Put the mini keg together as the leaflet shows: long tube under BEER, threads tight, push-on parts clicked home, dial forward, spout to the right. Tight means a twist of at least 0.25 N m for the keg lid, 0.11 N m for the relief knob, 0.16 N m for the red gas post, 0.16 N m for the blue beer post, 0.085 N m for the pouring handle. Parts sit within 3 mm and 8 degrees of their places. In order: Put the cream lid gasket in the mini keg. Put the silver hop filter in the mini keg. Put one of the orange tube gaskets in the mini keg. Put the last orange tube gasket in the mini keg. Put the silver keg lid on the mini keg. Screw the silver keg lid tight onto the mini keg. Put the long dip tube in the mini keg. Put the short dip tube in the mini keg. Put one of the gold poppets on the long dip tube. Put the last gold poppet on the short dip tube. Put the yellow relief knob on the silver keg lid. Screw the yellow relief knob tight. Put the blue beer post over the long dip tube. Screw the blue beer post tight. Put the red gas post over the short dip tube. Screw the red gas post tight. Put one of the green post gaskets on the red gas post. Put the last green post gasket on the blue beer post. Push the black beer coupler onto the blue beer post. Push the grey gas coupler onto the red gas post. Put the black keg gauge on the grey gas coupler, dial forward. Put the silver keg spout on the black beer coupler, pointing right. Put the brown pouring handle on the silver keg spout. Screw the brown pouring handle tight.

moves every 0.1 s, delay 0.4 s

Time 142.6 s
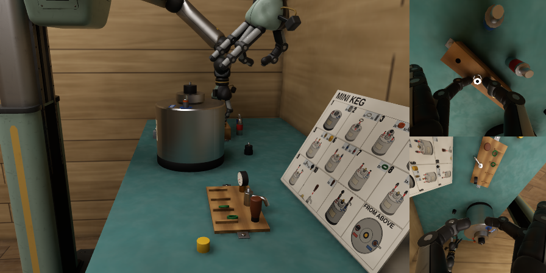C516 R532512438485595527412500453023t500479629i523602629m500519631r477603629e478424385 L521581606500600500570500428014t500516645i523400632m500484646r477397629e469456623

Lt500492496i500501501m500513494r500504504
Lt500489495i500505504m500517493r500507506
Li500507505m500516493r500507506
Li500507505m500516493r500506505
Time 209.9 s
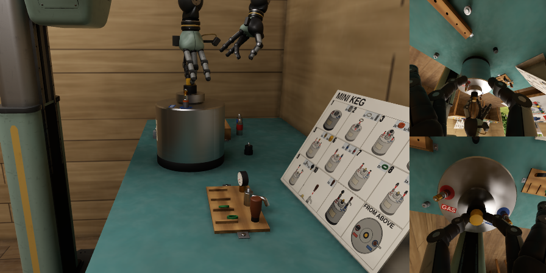C516 R492528515500600500526500403024t500476645i523602629m500517647r477603629e490399464 L541512576473591468576500436038t500529645i523398629m500473647r477397629e485420596

R498500499500553500500i500494505m500478490r500494505
R498499499500552500500i500494505r500494505e507512493
R499499500499552500500i500493505r500493505
R499500500499553500500
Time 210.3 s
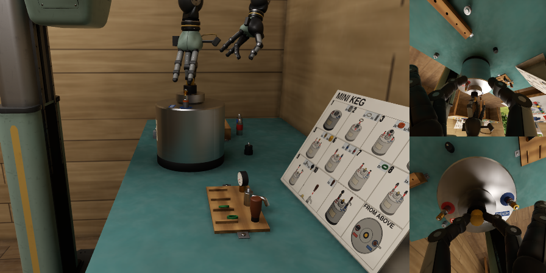C516 R492528515500600500452500412020t500479645i523597634m500516646r477597634e494404460 L542512576473591468576500436038t500529645i523398629m500473647r477397629e485420596

R499499500500553499500
R500499500500553499500i500496503r500497502e506513494
R500500500500552500500i500495503r500497502
R500499500499553500500
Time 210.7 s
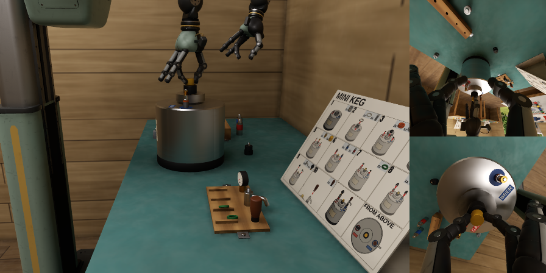C516 R491528515500600500407499464020t500479645i523590639m500517646r477590639e497410457 L541512576473591468576500436038t500529645i523398629m500473647r477397629e485420596

R500499500499553500500i500499500e504512496
R501500500500552499500i500499500
R501499500500553499500i500498501
R501499499500553500500t500514495i500496502e504513495
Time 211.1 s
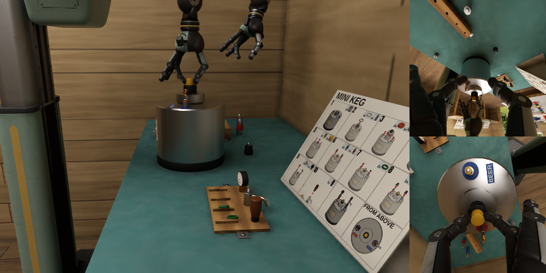C516 R491528515500600500409500542020t500480645i523585642m500517647r477587641e500416454 L541512576473591468576500436038t500529645i523398629m500473647r477397629e485420596

R502500499499552500500
R502500499499552499500
R502499499499553499500i500498501e503511496
R502499498500553500500
